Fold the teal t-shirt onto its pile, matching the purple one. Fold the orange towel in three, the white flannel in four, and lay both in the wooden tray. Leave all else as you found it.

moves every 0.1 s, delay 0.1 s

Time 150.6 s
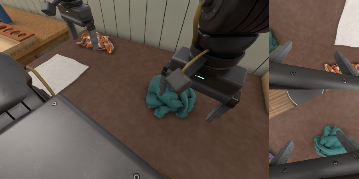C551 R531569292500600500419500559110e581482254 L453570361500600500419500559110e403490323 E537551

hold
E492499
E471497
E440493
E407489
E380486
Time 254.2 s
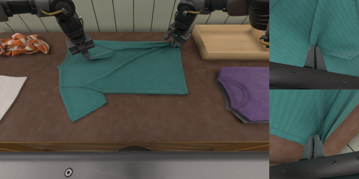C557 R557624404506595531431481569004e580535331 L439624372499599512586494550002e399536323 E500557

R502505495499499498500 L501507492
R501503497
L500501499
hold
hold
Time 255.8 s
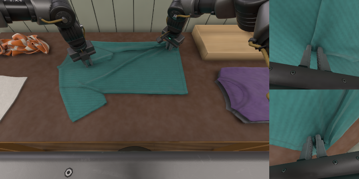C557 R550627402507595530430484569024e573536332 L439628368500599511585494552025e397538322 E500557

R500498500 L500499500
hold
hold
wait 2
R500498500 L500498500
R500492500e500493500 L500493500e502492501
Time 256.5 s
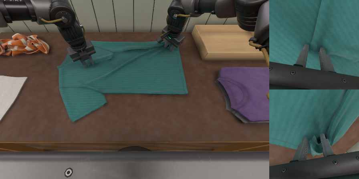C557 R550626402507595530430484569031e573535332 L439627368500599511585494552028e397537322 E500557

R500485500e500485500 L501485500e502484501
R500477500e500478500 L501477499e501477500
R500473499e500475499 L500472499e500475500
R500473499e500474499 L499473500e500476500
R500476500e500476500 L500476500e501478500
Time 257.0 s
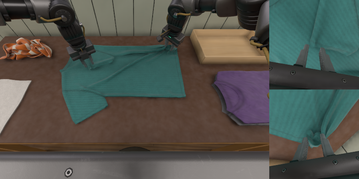C557 R550624402507595530430484569031e574534332 L439625368500599511585494552028e397536322 E500557

R500478500e500478500 L500478500e501478500
R500479500e500480500 L500479500e501479500
R500480500e500481500 L500481500e501481500
R500482499e500482500 L500483499e501483501
R500482500e500482500 L500482500e501482501
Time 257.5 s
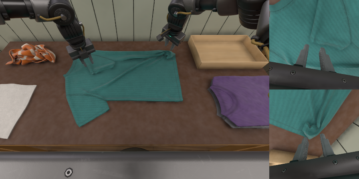C557 R550624402507595530430484569031e573534331 L439625368500599511585494552028e397536322 E500557

R500483500e500482500 L500482500e500482501
R500486500e500484501 L500485500e501483501
Re499491501 L500492499
R500498500
hold
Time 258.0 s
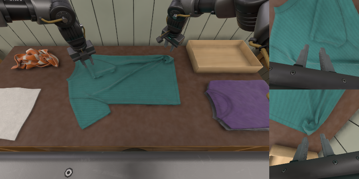C557 R550627402507595530430484569031e573536332 L439627368500599511585494552028e397537322 E500557

hold
hold
hold
R500500499500504501500 L500499495499499500500
R501501498500508503503 L499500490499497500500
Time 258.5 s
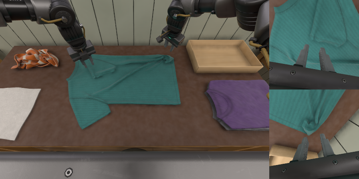C557 R550626402508595530431483571031e573536332 L439627367500599510585495552028e397537322 E500557

R501502497501513505500 L499500485499495500500
R501502496501516506500 L499499481499494500503
R501502496501517506500 L499499479498493500500
R501503497501517506500 L499499479498493500500e494494496
R501503497501517506500 L499500479498493500500
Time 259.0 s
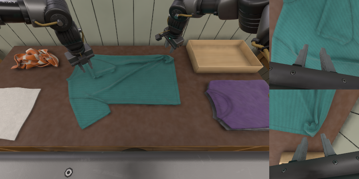C557 R550628401506595529454477586034e577538332 L439627358499600508579496561031e393536320 E500557

R501503497501518506503 L499499479498494500500
R501503497500518506500 L499499479498494499500
R501503498500517506500 L499499479498493499504
R501503498501517506500 L499500479498493500500e495494496
R501504499501518506503 L500500479498493500505e497488496
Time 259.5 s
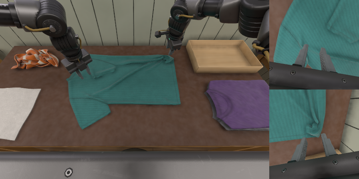C557 R551629399505596529486472595037e580541332 L438627347499600505571497570035e390535318 E500557

R501504498501518507500 L500499480498494500500e496491496
R502504498501518507500 L500500480498493499500e495497496
R501504498501517506500 L499500480498493499500
R500504499501517506503 L499500480498493500500
R500504500501517506500 L499500480498494500500
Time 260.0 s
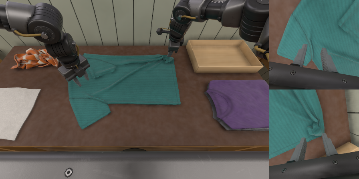C557 R551631399503596529519471594043e583544332 L438627337499600502562499578036e387533316 E500557

R501504500501517506500 L500500480498494500503
R502504500501518506500 L500500480498493500500
R501504499500518506500 L500500480497493500500
R501504500500517506500 L500500480497493500500
R501504501501517506503 L500501481498494501500
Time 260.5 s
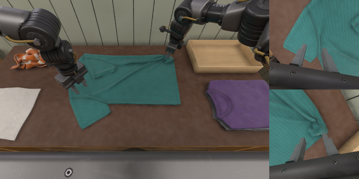C557 R552633399502596529550474583043e585548332 L438627327500600498552502585039e385533314 E500557

R502504501501518506500 L500501481498494501500
R502504501500518506500 L500501480497494501500
R502503501500517505500 L500502481497493501503
R501503501500517505500 L500503481498493501500
R501504502500518506500 L500503481498494500500e501500500
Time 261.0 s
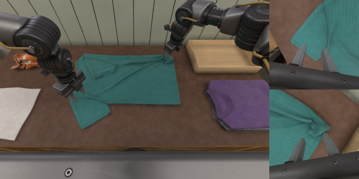C557 R553635399501596529575480563046e585552332 L438628317498600494542506591042e385534314 E500557

R501504502500518506500 L500503481498494500500
R502505502500517506500 L500504481498494501500
R501505502501517506503 L500505481497493501500
R501506502501518506500 L501505482497493501500
R501507502500518505500 L501506482497494501500
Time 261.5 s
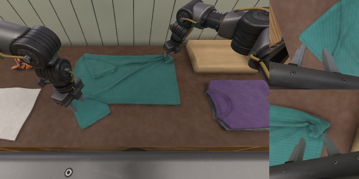C557 R553638400500596529593489535046e586556332 L438630308498600490531510595042e385536315 E500557

R501508502500517505500 L500506481498494501500
R501509501500517506500 L500507482498493501503
R500510500500517506500 L501507482498493500500
R501512500500517505500 L501509482498494500500
R500519500501511503500 L500512484
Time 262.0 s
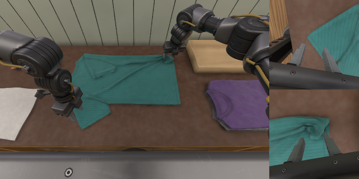C557 R553643401499596529600498508049e585560331 L439634299498599487521513597045e386539316 E500557

R500526500 L500516486499499500500
R500526500 L500515490
R500521500 L500512493
R500512500 L500507496
hold
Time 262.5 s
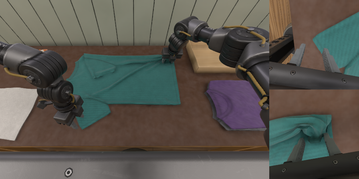C557 R554654401500596529600500502049e583568331 L439641294498599486519514597045e387547318 E500557

hold
hold
R501500500500500500488
R501500500500500500476
R502500500
R502499500500500500464
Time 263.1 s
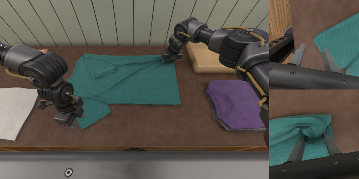C557 R554654401500596530600500502041e583568331 L439641294498599486519514597045e387547318 E500557

hold
R501500500500500500490
R502500500500500500494
hold
hold
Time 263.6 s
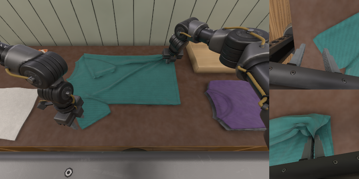C557 R555654401500596529600500502004e584568331 L439641294498599486519514597045e387547318 E500557

hold
R501498499499496499500
R502496499499492498500
R503494498499489497500
R504493497499486496500
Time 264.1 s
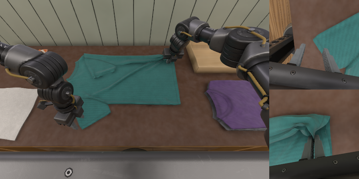C557 R555654401500596529600498507004e584567331 L439641294498599486519514597045e387547318 E500557

R504493497499484496500
R504494497499484496500
R504496497499485496500
R504496498499485495500
R503497497499484495500
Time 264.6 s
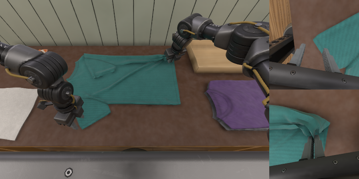C557 R558650399499596527593491535004e587563331 L439641294498599486519514597045e387547318 E500557

R502498497499484495500
R503500497499484496500
R503500497499484496500
R503501497500484496500
R503501497500484496500
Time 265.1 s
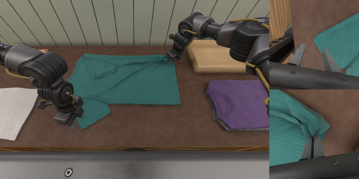C557 R559650398500597525578485561004e588560331 L439641294498599486519514597045e387547318 E500557

R502502496500485496500
R503503496499485496500
R502504496499484496500
R502504497500484496500
R502504497500486496500
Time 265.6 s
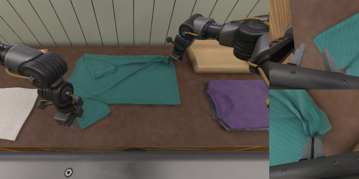C557 R560652396499597524557480580004e589559331 L439641294498599486519514597045e387547318 E500557

R503504497500488497500
R501503498500490498500
R501503498500493498500
hold
hold
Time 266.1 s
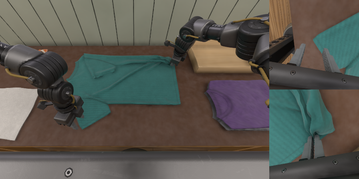C557 R561653395500597525541478589004e589559330 L439641294498599486519514597045e387547318 E500557

hold
R500494504501499500500
R500488508502498500500
R501483513504497499500
R501481516505497499500 L500500500
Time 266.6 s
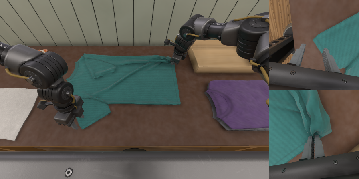C557 R561650397499596526539476589004e589558331 L439641294498599486519514597045e387547318 E500557

R501481519506497499500
R500484520506497499500
R501489520506497499500
R501493521506497499500
R501497522508496499500
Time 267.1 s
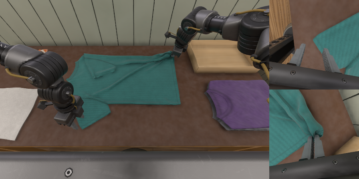C557 R561643408499593537533465588004e587554331 L439641294498599486519514597045e387547318 E500557

R501498524510496498500
R501499525511497498500
R501501525511497498500
R501503523510497498500
R501503521509497499500
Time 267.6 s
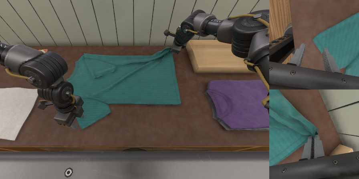C557 R562643420499585552527450582004e584559332 L439641294498599486519514597045e387547318 E500557

R500503517508498499500
R500503511506499499500
R500501506
hold
R500500500
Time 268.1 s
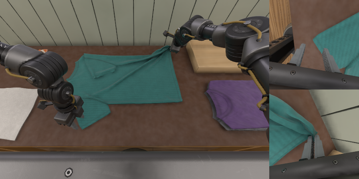C557 R562644426499581559524443579004e583562332 L439641294498599486519514597045e387547318 E500557

hold
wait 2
R500502500500503502500
R500503500500506505500
R500505501499509507500
R500506501499512509500
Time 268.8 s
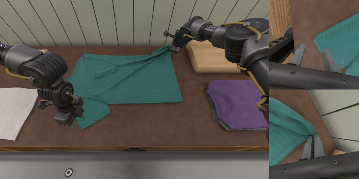C557 R562645426499581558534445577004e582564332 L439641294498599486519514597045e387547318 E500557

R500507501499513509500
R500507501500514509500
R500507501500514509500
R501506501499514509500
R500507501499513510500
